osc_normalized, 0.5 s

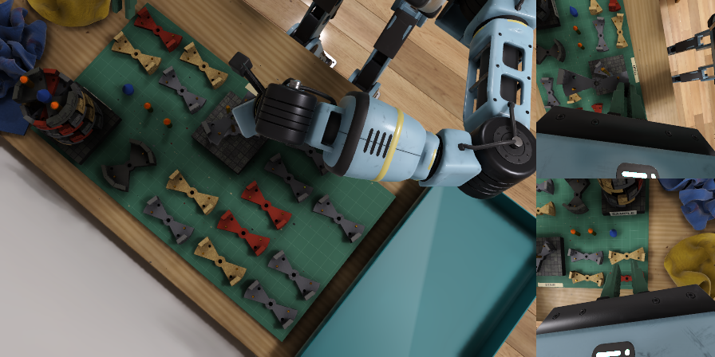R 481 -289 161, 42 9 -90, 20 -98 0, 18. L 480 52 227, -17 -39 -90, -91 41 -1, 7. Base. Camera 689 250 1080, -14 -12 -98, -63 77 -1

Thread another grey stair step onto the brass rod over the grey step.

[0.000, 0.000, 0.000, 0.000, 0.000, 0.000, 0.67, -0.010, -0.011, 0.012, 0.001, -0.002, -0.037, 1.00, 0.000, 0.000, 0.000]
